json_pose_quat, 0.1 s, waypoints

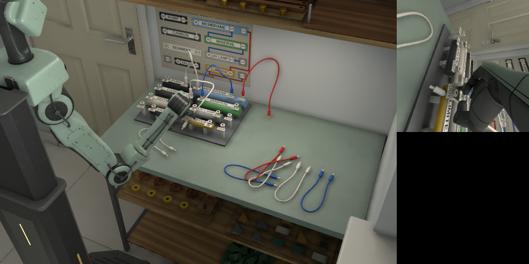R 626 -187 99, 58 -28 -76, 48 88 5, 7, tips 22 38 128, 24 75 129, 8 52 88, -13 48 78. Base. Camera -678 -902 1249, 67 35 -65, 43 -90 -4
{"arm": {"position": [0.626, -0.187, 0.099], "rotation": [0.338, 0.240, 0.908, -0.064], "gripper": 0.007, "thumb": [0.022, 0.038, 0.128], "index": [0.024, 0.075, 0.129], "middle": [0.008, 0.052, 0.088], "ring": [-0.013, 0.048, 0.078]}, "base": [0.000, 0.000, 0.000]}

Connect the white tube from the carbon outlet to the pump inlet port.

{"arm": {"position": [0.637, -0.192, 0.084], "rotation": [0.342, 0.239, 0.906, -0.067], "gripper": 0.009, "thumb": [0.023, 0.036, 0.128], "middle": [0.008, 0.052, 0.090], "ring": [-0.013, 0.048, 0.080]}}
